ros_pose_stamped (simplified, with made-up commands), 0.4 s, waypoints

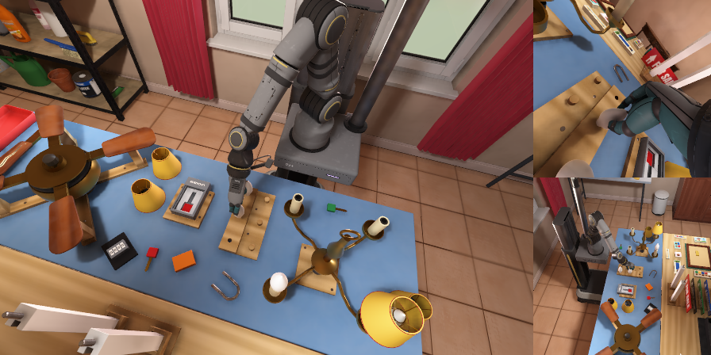R 397 -154 843, 0 0 -100, 100 2 0, 12, tips 13 22 104, 13 57 105, 5 36 60. Base. Camera 704 -23 1511, -54 -10 -83, -27 96 6
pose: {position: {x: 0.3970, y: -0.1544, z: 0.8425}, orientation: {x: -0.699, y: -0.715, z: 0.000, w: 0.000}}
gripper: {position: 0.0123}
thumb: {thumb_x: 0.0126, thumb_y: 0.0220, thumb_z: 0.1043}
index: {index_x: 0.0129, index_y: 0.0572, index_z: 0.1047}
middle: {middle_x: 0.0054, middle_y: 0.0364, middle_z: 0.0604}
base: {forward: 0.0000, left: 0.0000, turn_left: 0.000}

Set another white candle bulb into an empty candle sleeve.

pose: {position: {x: 0.3977, y: -0.1540, z: 0.8535}, orientation: {x: -0.700, y: -0.715, z: 0.005, w: 0.002}}
gripper: {position: 0.0000}
thumb: {thumb_x: 0.0133, thumb_y: 0.0323, thumb_z: 0.1022}
index: {index_x: 0.0146, index_y: 0.0459, index_z: 0.1018}
middle: {middle_x: 0.0054, middle_y: 0.0364, middle_z: 0.0565}
base: {forward: 0.0004, left: 0.0008, turn_left: 0.000}
